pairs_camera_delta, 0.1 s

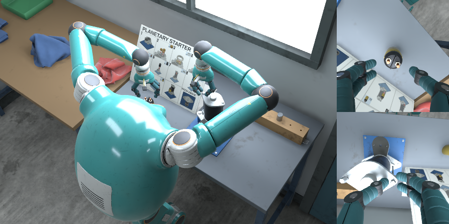R 147 -85 1638, 7 63 77, -85 -36 37, 14, tips 0 -16 146, 12 14 146, -12 15 146. L -99 -85 1811, 8 62 78, -100 7 4, 62, tips 0 40 146, 12 -39 147, -12 -39 147. Base. Camera 1465, -8 -63 -78

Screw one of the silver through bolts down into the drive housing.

R: position x=+2 y=+0 z=+0 rotation rx=-2.3 ry=-18.8 rz=-23.3 grip=-1 thumb thumb_x=+0 thumb_y=+0 thumb_z=+0 index index_x=+0 index_y=+0 index_z=+0 | L: position x=+0 y=+0 z=+0 grip=+1 thumb thumb_x=+0 thumb_y=+0 thumb_z=+0 index index_x=+0 index_y=+0 index_z=+0 middle middle_x=+0 middle_y=-1 middle_z=+0 | base forward=+0 left=+0 turn_left=+0.0
